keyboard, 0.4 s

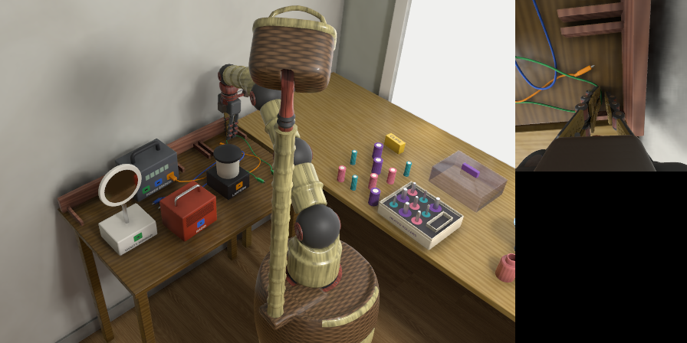R -90 1420 1888, -1 100 -1, -63 0 77, 15. Base. Camera 2221, 1 65 76, 100 -2 0

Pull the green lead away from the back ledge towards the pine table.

> f1 s1 x15
